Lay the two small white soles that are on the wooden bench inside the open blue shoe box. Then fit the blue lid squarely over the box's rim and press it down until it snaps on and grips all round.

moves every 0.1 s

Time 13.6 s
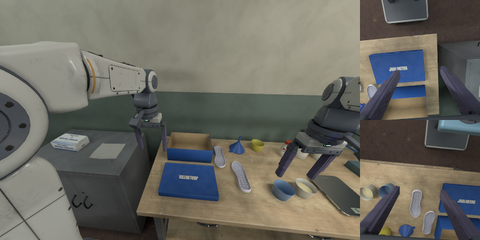C529 R589583310500600500400500508080e548510249 L475582338500600500400500508080e459510266

hold
R499506508
R497515521501500500500
R495525536502501501500
R494532546503501501500
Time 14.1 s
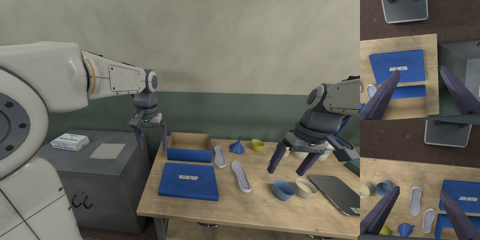C529 R588589318500600501400499509080e551510254 L475582338500600500400500508080e459510266

R493536552504501501500
R493537554504501501500
R493538554504501501500
R493538554504501501500
R493538554504501501500
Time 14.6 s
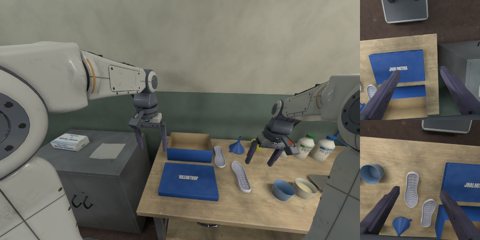C529 R584606342498600506401497510080e559513274 L475582338500600500400500508080e459510266

R493538555504501501500
R493538555504501501500
R493537555504501501500
R493537554504501500500
R493538554504500500500
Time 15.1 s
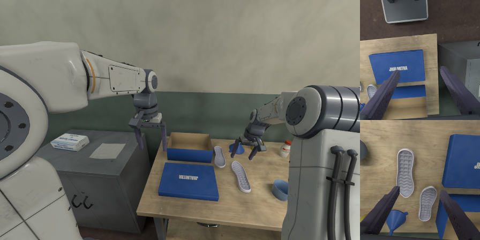C529 R581623367497599511401496512080e564524296 L475582338500600500400500508080e459510266

R493538554504500501500
R493538555504501501500
R493537554504501501500
R493537554504501501500
R493537554504501501500
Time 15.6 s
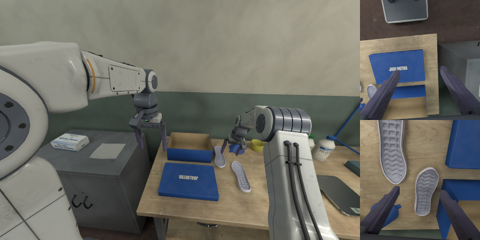C529 R577640391495599516401494512080e565542316 L475582338500600500400500508080e459510266

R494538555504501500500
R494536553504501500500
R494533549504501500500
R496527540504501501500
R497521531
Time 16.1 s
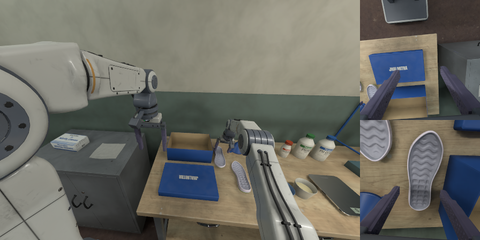C529 R575655413495598521401492514080e565568330 L475582338500600500400500508080e459510266

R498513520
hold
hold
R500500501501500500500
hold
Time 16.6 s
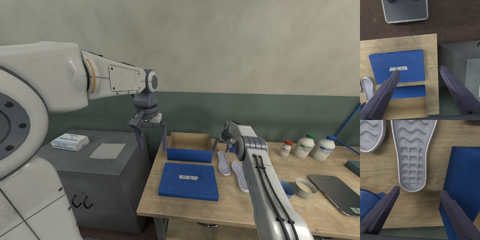C529 R574658417495597522401492514080e565577333 L475582338500600500400500508080e459510266

hold
R501499498
R503500490498499500500
R505501480496499500500
R507502470495498500500
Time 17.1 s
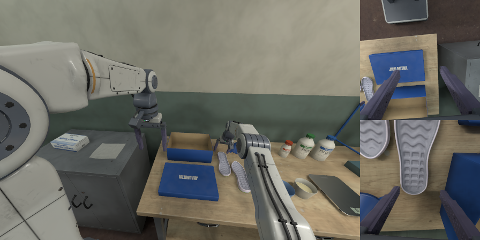C529 R575658412495598519401492513080e565574332 L475582338500600500400500508080e459510266

R508505465494498500500
R506512470495498500500
R504519480
R501523490
R500522496
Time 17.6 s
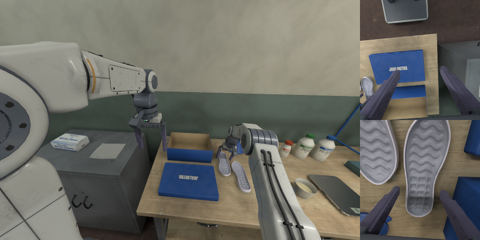C529 R577665402494599514401493511080e567567330 L475582338500600500400500508080e459510266

R500515499
hold
R500501501
R500500500500500500470
hold
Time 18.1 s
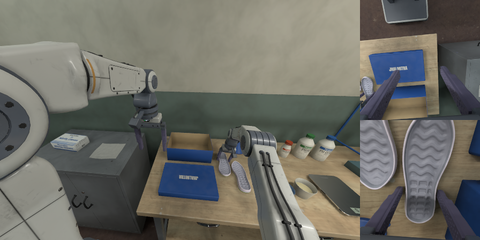C529 R577668402494599514401493511068e567569331 L475582338500600500400500508080e459510266

hold
R500500500
hold
R500500500500500500493
hold
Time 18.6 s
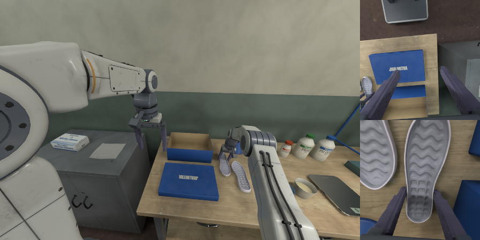C529 R577668402494599514401493511052e567569331 L475582338500600500400500508080e459510266

hold
hold
R500484500500500500493
R499467500500500500504
R498448501500501500500
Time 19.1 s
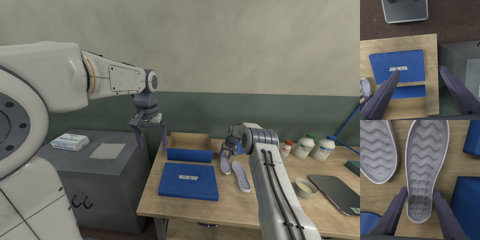C529 R577663402494599514401493511049e567566330 L475582338500600500400500508080e459510266

R496440501499503501500
R491437503500508503500
R483438506501513505500
R472447511502517507500
R461459515502519508500
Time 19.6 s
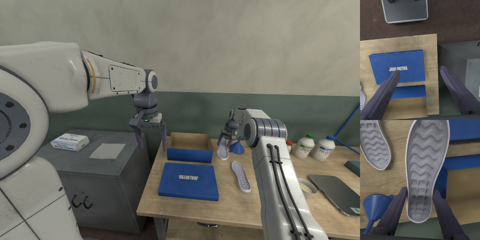C529 R570635405491598517405486528049e564554325 L475582338500600500400500508080e459510267

R450475519502520508500
R443488521503520508500
R439497523504520508500
R438500524505520507500
R438500525505519507500
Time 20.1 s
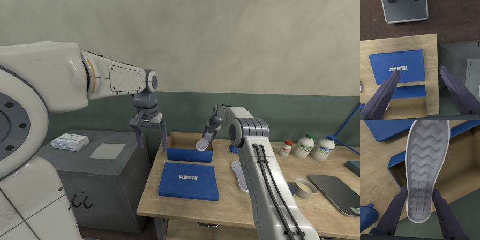C529 R544630415486596526421474555049e553555326 L475582338500600500400500508080e459510266

R438501525505519507500
R439501524505519507500
R440500524506519506500
R447500521506517505500
R457500518505514504500
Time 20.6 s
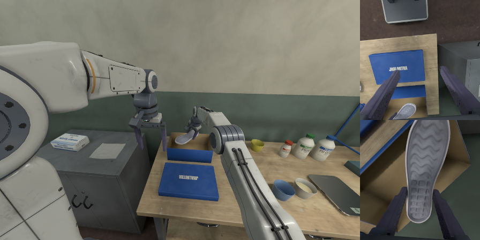C529 R520630425486592536440463571049e539563329 L475582338500600500400500508080e459510266

R474500511503509502500
R488499505
R497499501
hold
hold
R501515499
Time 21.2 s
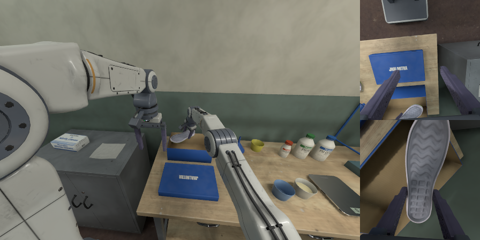C529 R513631427488591540446460574049e535567330 L475582338500600500400500508080e459510266

R501532499
R501549499
R500555500
R500555500
R500551500
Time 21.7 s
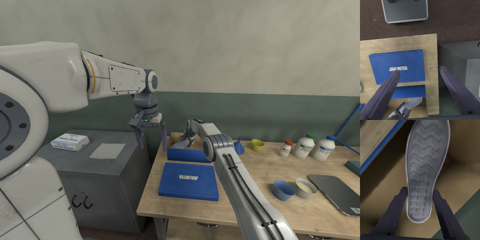C529 R513653427488591540446460574049e534574332 L475582338500600500400500508080e459510266

R500541499
R500531500500500500528
R500517500
R500508500
R500501500
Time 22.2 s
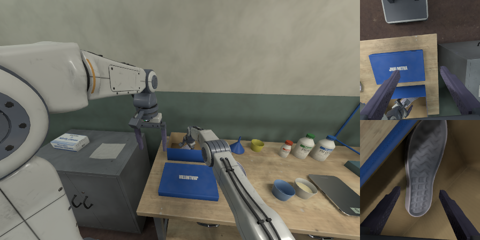C529 R513663427488591540446460574077e534582333 L475582338500600500400500508080e459510266

hold
hold
hold
R500483500
R500466500
R500448500
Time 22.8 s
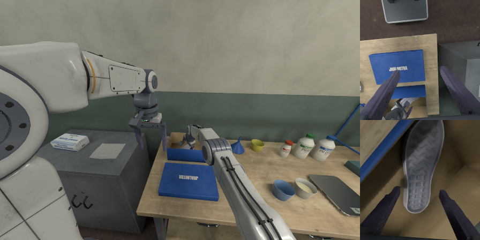C529 R513658427488591540446460574077e534579333 L475582338500600500400500508080e459510266

R500442499
R500437499
R502436498
R512443491499497499500
R524454482498493498500
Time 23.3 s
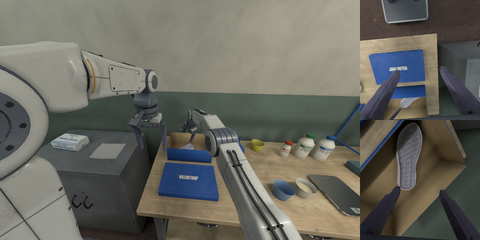C529 R514631426488591539445461574077e536564329 L475582338500600500400500508080e460510266

R537472472496489497500
R546488466496488496500
R550499462495487496500
R552502460495487495500
R553502460495486495500
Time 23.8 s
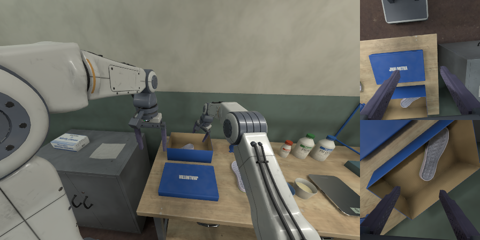C529 R534624411486594532430468564077e546545321 L475582338500600500400500508080e459510267

R553503460496486495500
R553506460496486494500
R552510461496486494500
R551518463497486494500
R549526464497486494500
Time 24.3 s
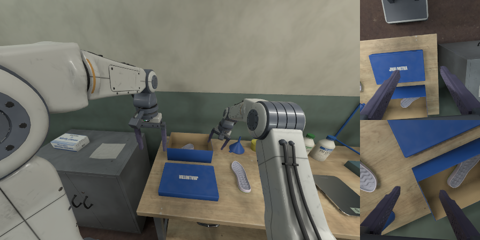C529 R556627396488596524417477551077e557536313 L475582338500600500400500508080e459510267

R546533466497486493500
R544536467497486493500
R544538468498486493500
R544539468498486494500
R544539469498487494500
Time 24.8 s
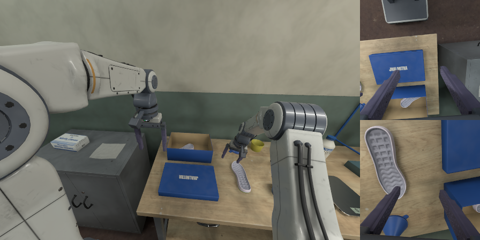C529 R579644379493598519405488529077e567537312 L475582338500600500400500508080e459510266

R542538470499487494503
R537533473499488494500
R530527478500490495500
R519516486
R509508494500498498500
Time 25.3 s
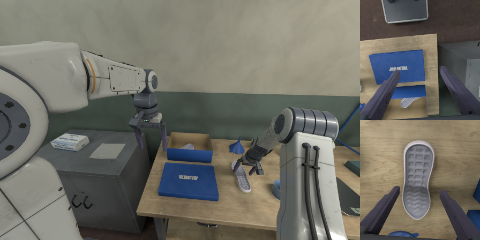C529 R594658368498599517401496513080e576541312 L475582338500600500400500508080e459510266

hold
R500500500
hold
R500500500
R501507498500499500500
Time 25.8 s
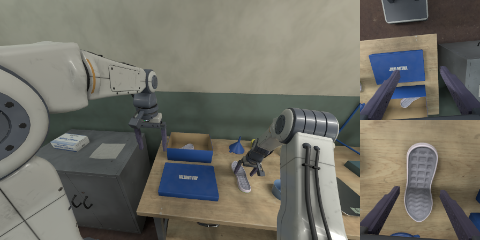C529 R595659368499599517401497513080e576541312 L475582338500600500400500508080e459510266

R502515497500497500500
R502522497
R501524498
R500519499
R500513500
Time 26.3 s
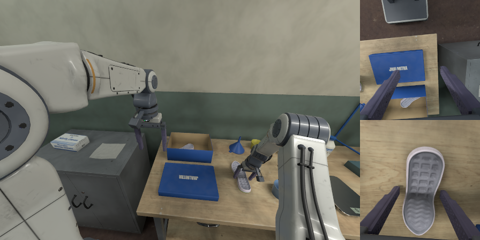C529 R595668367498599517401497510080e578546315 L475582338500600500400500508080e459510266

hold
hold
hold
R500500500500500500466
hold
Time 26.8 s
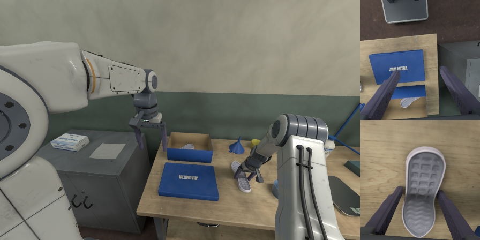C529 R595669367498599517401497510068e578547316 L475582338500600500400500508080e459510266

hold
hold
hold
hold
hold
R500485500
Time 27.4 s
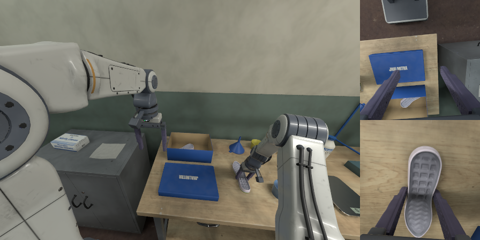C529 R595669367498599517401496510051e578547316 L475582338500600500400500508080e459510266

R498471502500501500493
R489458509500504501504
R479456517500507502500
R470459526500510502500
R465463530501513503500
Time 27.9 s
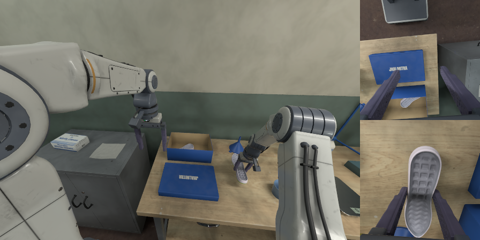C529 R589653372498599517402495518050e572539312 L475582338500600500400500508080e459510267

R462467533501514503500
R461468534501514503500
R460469535501514503500
R460470535501514503500
R458475536502514503500
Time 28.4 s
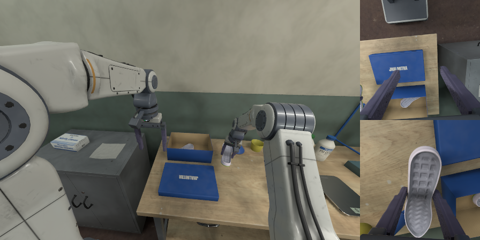C529 R571638388498598519408491539050e561538314 L475582338500600500400500508080e459510266

R457480537502514503500
R455488539502514503500
R455494540502514503500
R454499540502514503500
R455500539502514503500
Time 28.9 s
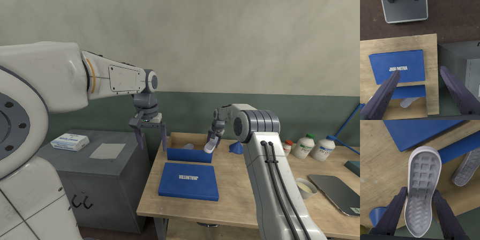C529 R553633403498598521418486556050e551547322 L475582338500600500400500508080e459510266

R457501537503513503500
R462501534503511502500
R470500526502509502500
R479500518501506501500
R489500510501503501500
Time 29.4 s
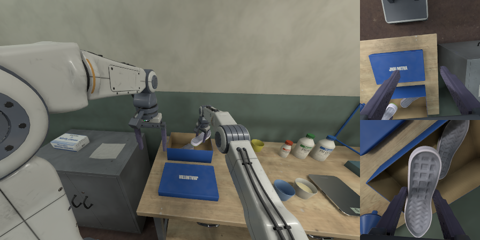C529 R536633418499597524430482569050e543564330 L475582338500600500400500508080e459510266

hold
hold
R500499500
R500499500
R500502500
R499515500
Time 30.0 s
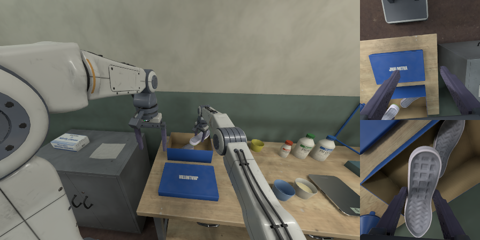C529 R534634419498597525431481570050e542566331 L475582338500600500400500508080e459510266

R499532500
R499547500
R499554500
R500555500
R500551500
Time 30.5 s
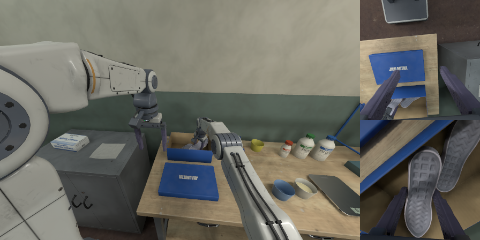C529 R534655419498597524431481570050e542573333 L475582338500600500400500508080e459510266

R500541500
R500530501500501500527
R500517500
hold
R500501500
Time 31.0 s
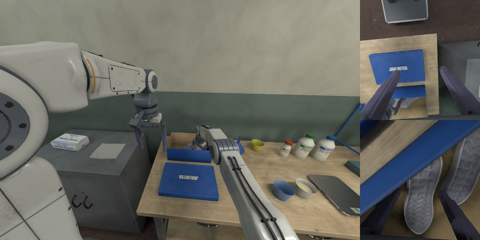C529 R534666420499597524432481571077e542581334 L475582338500600500400500508080e459510266

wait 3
R500484500 L499505501500504500500
R500468500 L498512503500507500497
R500450500 L497519504500511501500
R500443499 L496523505500514501497
R500438499500499500500 L495526506500516501500
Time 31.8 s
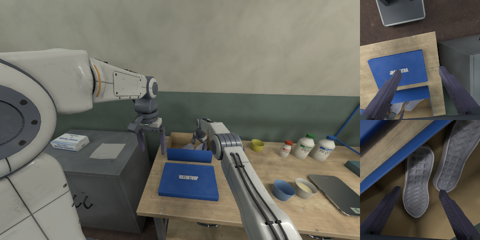C529 R534654420499597525432481571077e542573333 L474587339499600500402499518075e460511268

R501438498500498500500 L495527507501517501500
R503446492499492499500 L495527507501517501500
R505457486498485499497 L495527507501516501496
R507471479497480499500 L495527507501516501500
R508482474497479499500 L495527507501516501500
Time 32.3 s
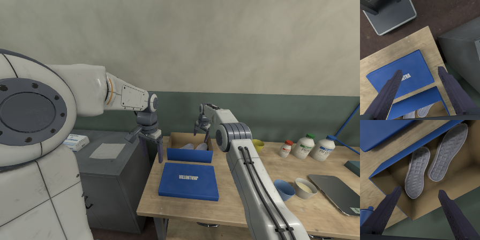C529 R535629416497597523424482562074e544559328 L472599342498600501410498543071e461511274

R510491471497478498500 L495527506501517501500
R511497468497478498497 L495527506501517501497
R512501467497478498500 L495527507501517501500
R513501467497479498500 L495527507501516501500
R513501467497478498500 L495527507501516501500
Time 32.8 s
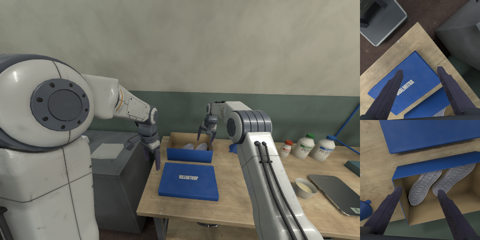C529 R541627401492598517406487530071e548544320 L469613345497600503426496567068e461513281

R512500467497478498497 L495527507501516501496
R512500467497478497500 L495527506501517501500
R513500468498478497500 L496527507501517501500
R513501468498478497500 L496527507501517501500
R513501467498478497497 L496527507501516500496
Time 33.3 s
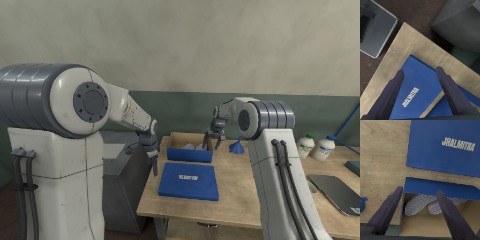C529 R546627388491599511400491500068e551535312 L467624348496600505443494582064e462515289

R513501467498478497500 L495526507501516500500
R513501467499478497500 L495526506501516500500
R513501468499479497500 L495527507501517501500
R513500468499479496496 L496527507502517501496
R513500468499478496500 L496527507502516500500
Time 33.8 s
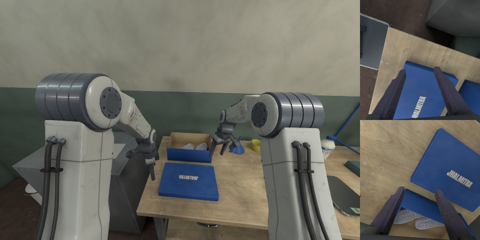C529 R552627372494600506407496464061e553528304 L465638352497600507469493595056e462519298

R513501468500478497500 L496527507501516500500
R513503470500478497500 L495527506501516500500
R512506472500478497497 L496527507501517500496
R511510475500478496500 L496526506502516500500
R509513478500478496500 L496525507502515500500
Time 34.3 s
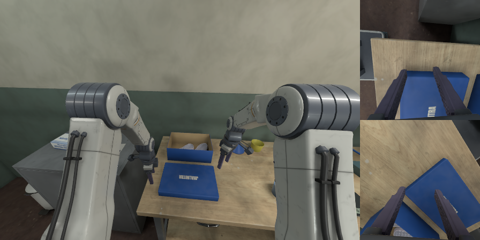C529 R558629359497600505425501434058e554523296 L463650355500600509494491599052e461525308

R508518481501479497500 L496521505501513500500
R507521484501479497497 L497517504501511500500
R506525487501479497500 L498510503
R505528489501478497500
R504531491502478497500
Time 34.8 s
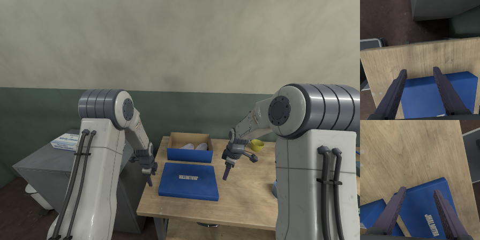C529 R561638352500600506448505414055e555523297 L462657356501599510509490599052e460529314

R504532491502478497497
R503532492502478498500
R503532493502479498500
R503528494502482498500
R502522495502485498500
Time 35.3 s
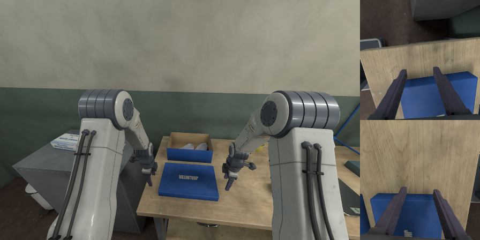C529 R562652349501600509480509402052e557528304 L462657356501599511508489599052e460529314

R501513497501491499500
hold
hold
hold
R500511500 L502511499
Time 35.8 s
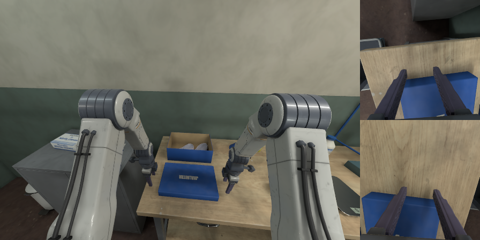C529 R563657348501599510491510401052e557530306 L462657356501599511508489599052e460529314

R498522500 L504522499
R493529501500499500500 L508529499
R488527502 L513527499
R482519502 L518519498
R480511502 L520511498
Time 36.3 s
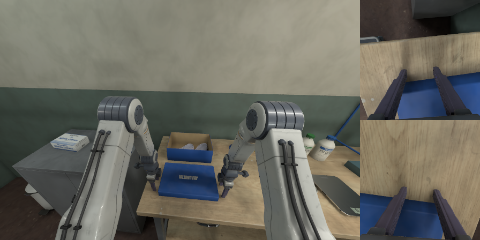C529 R558668348501599510492510401052e556536313 L467668356501599510508490599052e463536321

R482504501 L518504498
R488501501 L513501499
R493500501
hold
hold
